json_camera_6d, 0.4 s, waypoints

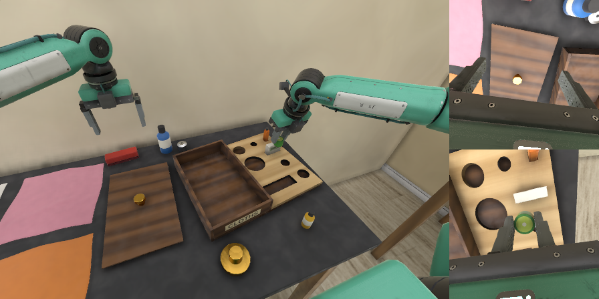R 183 -39 680, -12 57 81, 91 -26 32, 29. L -295 -68 574, 0 76 65, 94 -22 26, 110. Base. Head -20 40. Camera 528, 0 -76 -65
{"right": {"position": [0.183, -0.039, 0.680], "rotation": [-0.397, -0.777, 0.489, 0.909, -0.261, 0.324], "gripper": 0.029}, "left": {"position": [-0.295, -0.068, 0.574], "rotation": [-0.346, -0.607, 0.716, 0.938, -0.222, 0.265], "gripper": 0.110}, "base": [0.000, 0.000, 0.000], "head": [-0.352, 0.701]}

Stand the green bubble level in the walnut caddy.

{"right": {"position": [0.217, -0.005, 0.681], "rotation": [-0.403, -0.769, 0.496, 0.907, -0.265, 0.327], "gripper": 0.026}, "left": {"position": [-0.295, -0.068, 0.574], "rotation": [-0.346, -0.608, 0.715, 0.938, -0.223, 0.264], "gripper": 0.110}, "base": [0.000, 0.000, 0.000], "head": [-0.352, 0.703]}
